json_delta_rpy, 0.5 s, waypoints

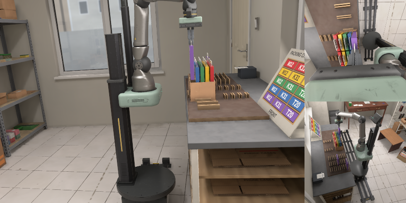R 344 -267 1178, 0 0 -100, -100 -1 0, 1. Base. Camera 317 -1680 1251, -13 96 -25, 99 12 -7

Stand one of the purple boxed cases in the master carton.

{"arm": {"position": {"x": 0.3, "y": 1.0, "z": -43.4}, "rotation": {"roll": 0.0, "pitch": -0.1, "yaw": -0.1}, "grip": 0.00}, "base": {"forward": 0.0, "left": -0.2, "turn_left": 0.0}}
